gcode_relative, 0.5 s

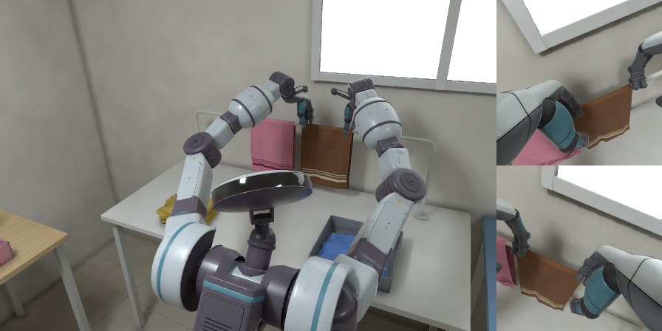R 1010 -10 1213, 6 21 -98, 100 0 6, 40, tips 21 27 153, 30 88 154, 5 88 155. L 1008 178 1213, 6 -21 -98, -100 0 -6, 39, tips 21 -28 153, 30 -88 154, 6 -88 154. Base. Camera -554 -368 1816, 79 43 -44, 46 -89 -4

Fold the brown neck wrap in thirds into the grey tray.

T1 G91 G1 X55.6 Y11.5 Z-0.1 A0.1 B-2.6 C0.1 S39.9
T2 G91 G1 X56.7 Y11.8 Z-0.5 A0.1 B-2.7 C-0.1 S39.9
